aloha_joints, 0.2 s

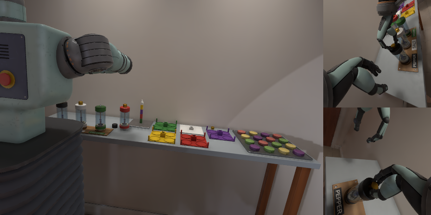R joints 86 21 -82 109 70 -87 105, 379 116 1004, 0 0 -100, 84 55 0, 14, tips 10 25 104, 20 52 105, 6 52 106. L joints 102 100 -113 136 86 -34 30, 369 262 1046, 0 0 -100, -77 64 0, 33, tips 13 -17 104, 20 -62 105, 6 -62 105. Torso joints 319. Base. Camera -521 -509 1244, 97 9 -24, 11 -99 8
[1.772, 1.751, -1.980, 2.371, 1.500, -0.599, 0.519, 0.40, 0.013, -0.017, 0.104, 0.020, -0.062, 0.105, 0.006, -0.062, 0.105, 1.506, 0.368, -1.426, 1.899, 1.227, -1.520, 1.832, 0.17, 0.010, 0.025, 0.104, 0.020, 0.052, 0.105, 0.006, 0.052, 0.106, 0.319, 0.000, 0.000, 0.000]

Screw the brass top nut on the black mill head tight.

[1.772, 1.752, -1.980, 2.372, 1.500, -0.599, 0.519, 0.40, 0.013, -0.016, 0.105, 0.020, -0.062, 0.105, 0.006, -0.063, 0.105, 1.508, 0.368, -1.426, 1.899, 1.230, -1.521, 1.831, 0.00, 0.016, 0.045, 0.097, 0.018, 0.044, 0.102, 0.005, 0.041, 0.101, 0.319, 0.000, 0.000, 0.000]
